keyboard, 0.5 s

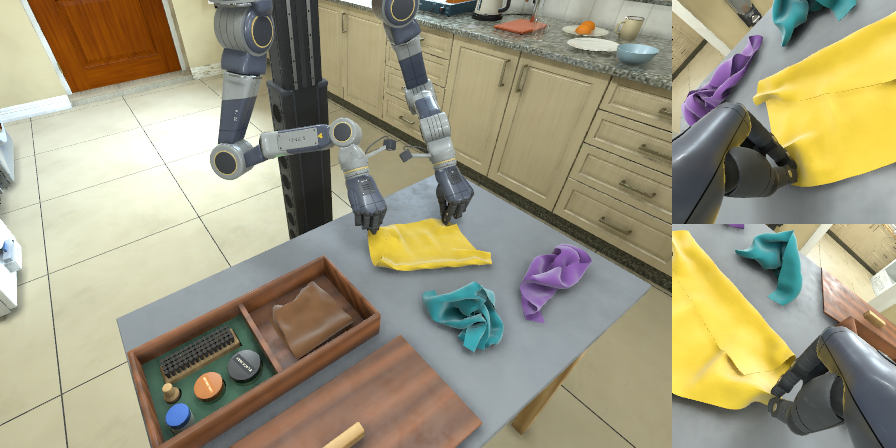R 73 602 684, 2 100 -5, 38 -5 -92, 0, tips 14 34 124, 17 47 124, 7 45 63, -10 43 56, -22 42 51. L 273 639 762, 1 100 -4, -41 4 91, 0, tips 14 -41 125, 18 -49 125, 6 -44 66, -9 -40 59, -21 -39 53. Base. Camera 654, -2 65 76, 100 3 0

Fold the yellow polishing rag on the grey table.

L> z25 thumb -1 46 6 index -5 -41 8 middle 0 0 6 ring 0 1 5 little -1 1 4
